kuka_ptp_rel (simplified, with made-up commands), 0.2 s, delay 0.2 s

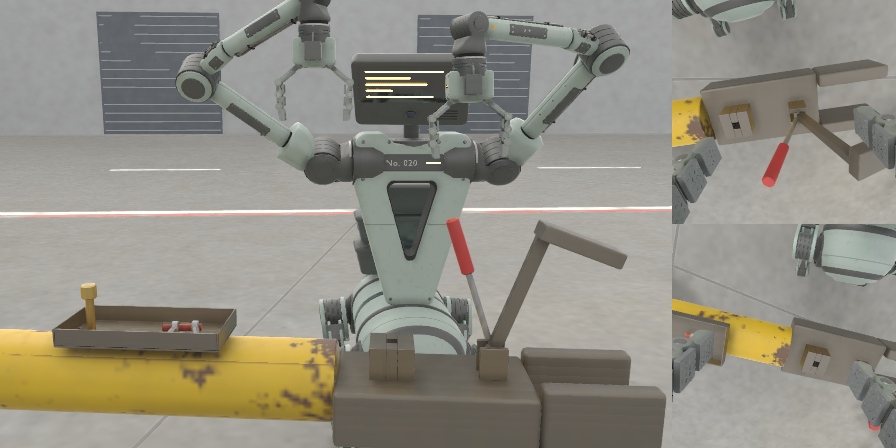R joints 156 56 -103 110 -41 114 -115, 329 -232 985, 3 0 -100, 6 100 0, 116. L joints 144 29 -105 104 133 -93 68, 419 66 919, 7 3 -100, 2 100 3, 116. Torso joints 120. Camera 1684 -221 1040, -98 2 -19, 2 100 0

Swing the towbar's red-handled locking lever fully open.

R: PTP_REL {A1 3.63, A2 3.75, A3 -7.24, A4 -1.07, A5 -6.22, A6 -0.07, A7 -4.72}
L: PTP_REL {A1 -0.19, A2 -1.76, A3 -0.88, A4 1.62, A5 -4.40, A6 3.14, A7 1.01}
